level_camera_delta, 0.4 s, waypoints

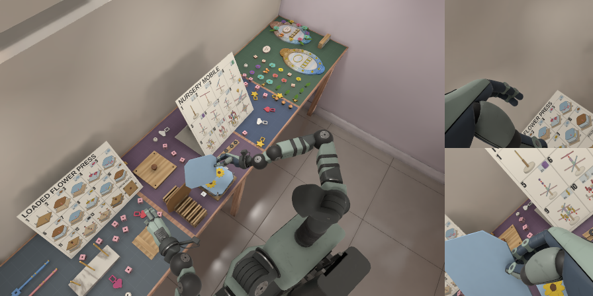R 19 1185 662, -90 16 -42, -32 42 85, 0, tips 12 35 104, 19 45 105, 4 45 105, -8 36 47. L -196 1021 346, -44 71 55, 45 71 -55, 63, tips 12 -1 105, 20 -77 105, 5 -77 106, -8 -34 55. Base. Camera 1407, 4 84 54, 100 -4 0

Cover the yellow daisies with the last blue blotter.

R527530499460529493501t503517492i499491496m501493495r500500500 L500500500500500500501t500500500i500500500m500500500r500500500 B500500500
